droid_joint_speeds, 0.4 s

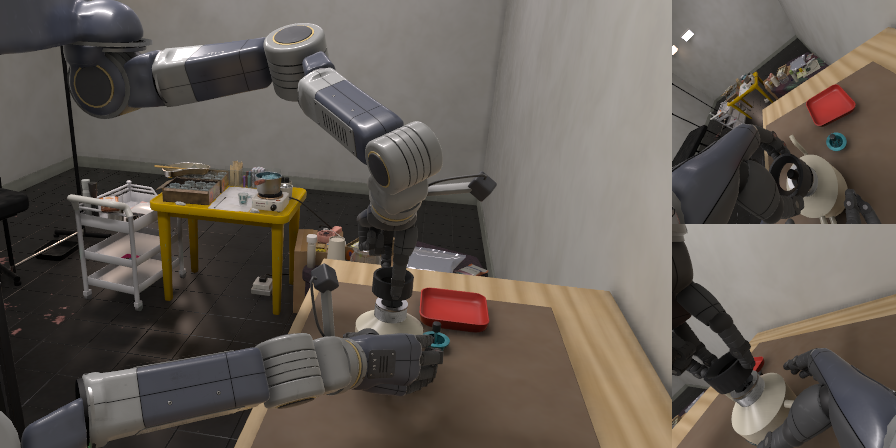R joints 36 41 -80 76 87 -23 25, 557 53 941, -7 90 -42, 100 8 0, 96, tips 15 -10 123, 21 102 125, 4 104 125, -13 105 122, -28 103 103. L joints -2 98 -113 51 91 -109 147, 554 100 1018, 0 1 -100, 16 -99 -1, 50, tips 15 -12 125, 23 -76 125, 6 -77 125, -10 -43 56, -22 -42 51. Torso joints 629. Base. Camera 579 -669 1388, -14 92 -36, 99 16 5

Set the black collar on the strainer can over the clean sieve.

[0.01, 0.00, 0.00, 0.00, 0.00, 0.00, -0.01, 0.00, 0.000, 0.000, 0.000, 0.000, 0.000, 0.000, 0.000, 0.000, 0.000, 0.000, 0.000, 0.000, 0.000, 0.000, 0.000, -0.09, -0.13, 0.03, -0.31, 0.06, -0.10, 0.21, 0.63, 0.000, 0.000, 0.000, 0.000, 0.000, 0.000, 0.000, 0.000, 0.000, 0.000, 0.000, 0.000, 0.000, 0.000, 0.000, 0.001, 0.000, 0.000, 0.000]
